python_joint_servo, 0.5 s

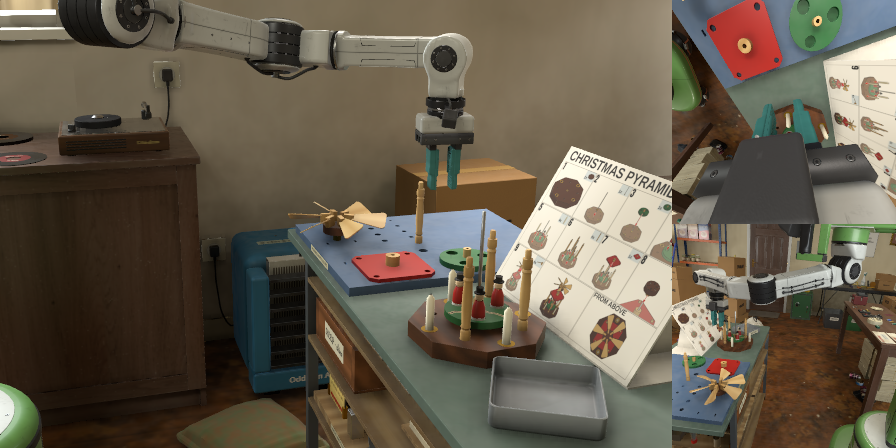R joints -58 77 85 74 -76 -91 -117, 863 179 212, 0 1 -100, 98 20 0, 26. Torso joints 438. Base. Camera 752 -1243 571, -5 95 -30, 100 6 1
arm.servo_j([-1.020, 1.350, 1.490, 1.293, -1.326, -1.586, -2.034])
arm.gripper.move(0.026)
torso.move(0.438)
base.move(0.000, 0.000, 0.000)

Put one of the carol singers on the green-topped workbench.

arm.servo_j([-0.806, 1.276, 1.492, 1.316, -1.269, -1.571, -2.560])
torso.move(0.436)
